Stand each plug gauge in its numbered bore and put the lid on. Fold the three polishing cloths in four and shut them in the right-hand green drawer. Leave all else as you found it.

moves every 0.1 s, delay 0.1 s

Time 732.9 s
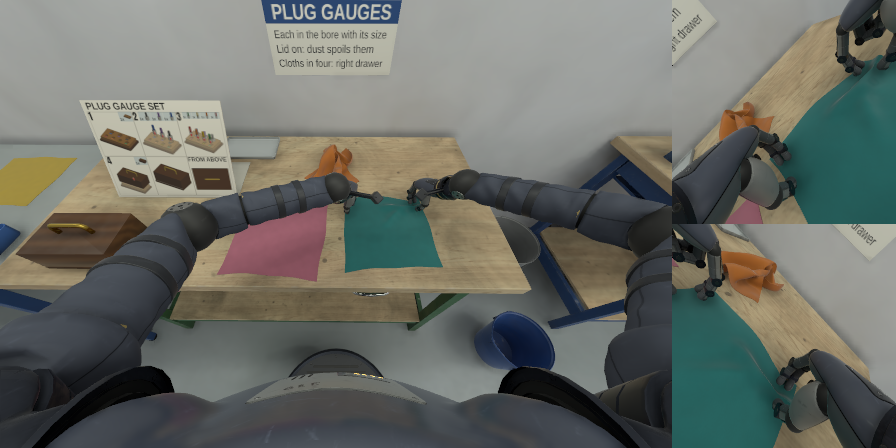C554 R567645374499600502472498596019t515533622i524568625m506567624r490540561l479540555e618565290 L511645372501600503473503404025t515471623i523431625m506431625r490460566l479461559e431587311 E500554

Rm500497500r500501497l500500498 Lt501493499i500504499m500504499r500500497l501500497
Ri500497500l500500498 Lt501490497i500506498m500505498
Rt500503500i500497500m500498500l500501498 Lt501491498i500505499m500505499r500500497
Rt500505499i500496499m500497499r499501499 Lt501491497i499505499m500505498r500500497l500500497
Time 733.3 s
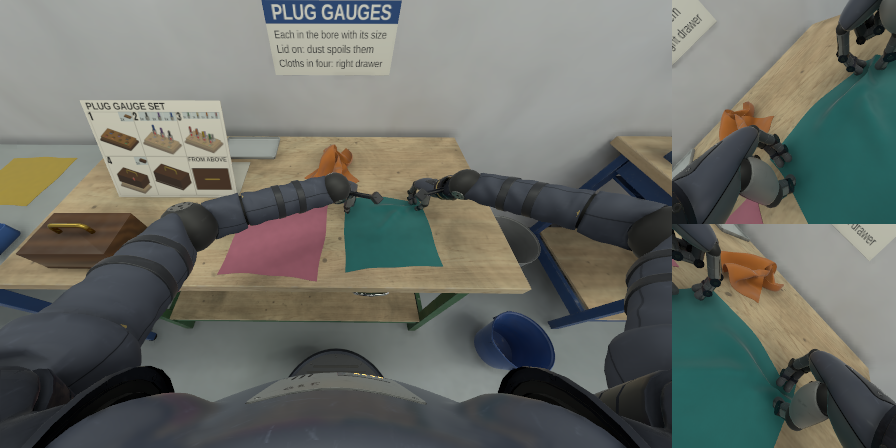C554 R567645374499600502472498596014t516536622i523565625m506564624r491541558l479540552e618565290 L511645372501600502473503404014t516465622i523436624m506435624r490460563l479461557e431587311 E500554

Rt500504499r499501499 Lr500500497
Rt501508498i500494499m500495499 Lt501487496i499507499m500506498
Rt501507498m500495499r500501499 Li500506499m500505499r500500497l501499498
Ri500496499 L500500500i500505499l501499498
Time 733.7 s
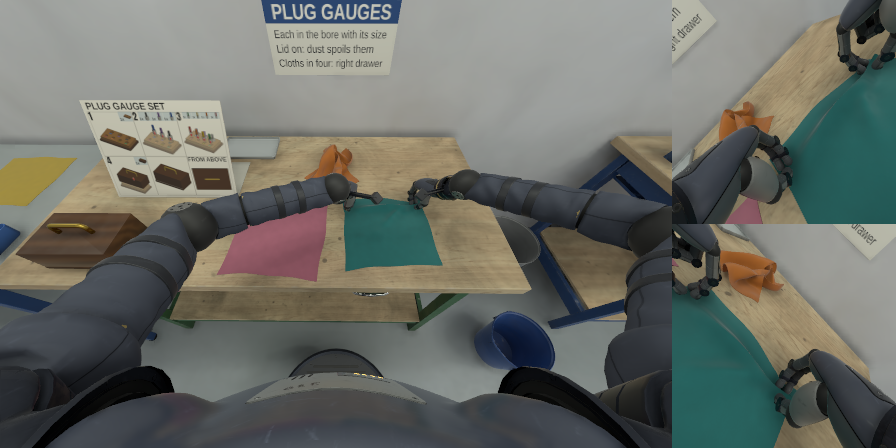C554 R567645374499600502472498596004t516542621i523561624m506560623r490542557l478542551e618565290 L511645372501600503473503404000t517454619i522441623m506441622r490460560l479461555e431587311 E500554

Rt500504499m500497500r500501499 Lt498513505i501495502m500495503r500500506l500500505
R500501500t500508497i499495499m499496499 Lt499508504i500498501m500497502r500499506l500501505
Lt498513505i501498502m500498503r500499506l500501506
Rm500496499 Lt500502501i500498501m500500501l500500502
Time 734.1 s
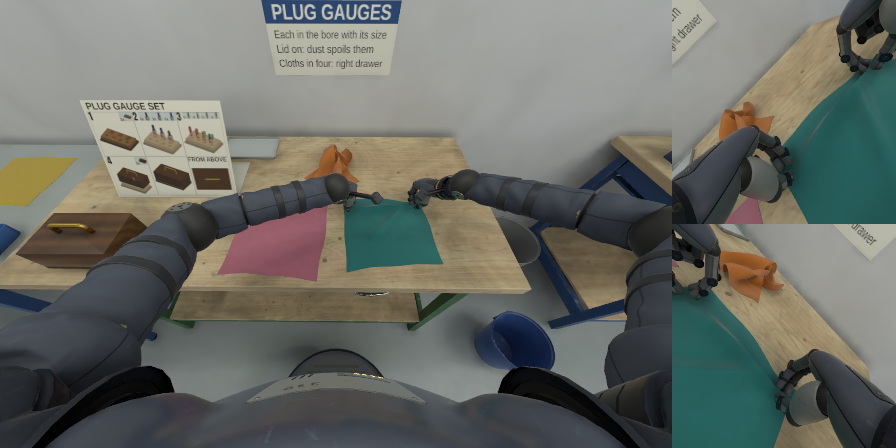C554 R567645374499600502472498596001t516542621i523559624m506558623r490543556l478542551e618565290 L511645372501600503473503404005t515460623i523441624m506440624r490460564l479461558e431587311 E500554

Rt501507498 Lt500496499i500501500m500502500r500500498l500500499
Rt502513495i499493498m500493498 Lt501489496i499505498m500505498l501500497
Rt502516494i499492497m499492497 Lt502485495i499507498m499507497
Rt502519491i499489496m499490495 Lt502482492i499510497m499509496r500500497l501499497
